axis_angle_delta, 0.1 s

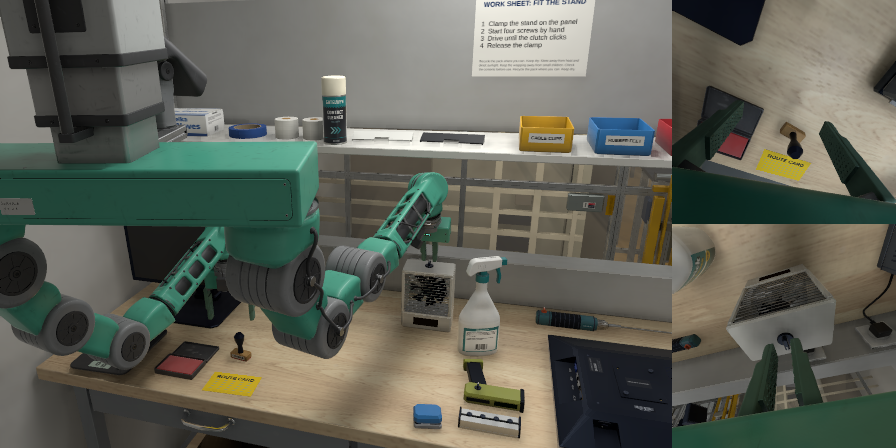R 644 -517 206, 33 -7 -94, 20 98 0, 18. L 513 19 93, 0 0 -100, 0 -100 0, 104. Base. Camera -754 -415 831, 93 10 -35, 10 -99 -3

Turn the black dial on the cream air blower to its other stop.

right position: 1.3 -0.1 -1.4; rotation: -0.33 -0.82 -0.47 0.1; gripper: 0.0
left position: 0.0 0.0 0.0
base: 0.0 0.0 0.0
